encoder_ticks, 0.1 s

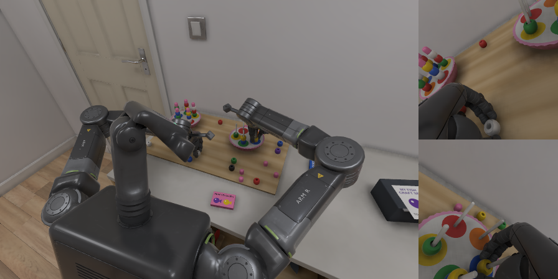R joints 130 34 -104 93 71 -77 77, 663 -160 825, 0 0 -100, 96 -26 0, 18, tips 15 31 124, 23 63 125, 6 64 125, -10 41 59, -22 41 53. L joints 122 29 -95 115 63 -89 95, 551 66 786, 0 0 -100, -99 -15 0, 21, tips 15 -29 125, 24 -65 126, 7 -66 126, -10 -40 66, -22 -40 59. Torso joints 85. Base. Camera -40 -248 1403, 71 30 -64, 34 -94 -7
3527,2431,868,3102,2853,1175,2926,18,15,31,124,23,63,125,6,64,125,-10,41,59,-22,41,53,3433,2380,969,3353,2765,1033,3128,21,15,-29,125,24,-65,126,7,-66,126,-10,-40,66,-22,-40,59,85,0,0,2048

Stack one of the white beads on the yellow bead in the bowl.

3526,2433,868,3104,2852,1176,2926,21,15,29,124,23,65,125,6,65,125,-10,42,59,-21,40,54,3432,2380,968,3354,2763,1033,3128,14,15,-33,124,24,-62,125,7,-64,125,-10,-40,66,-22,-40,59,85,0,0,2048
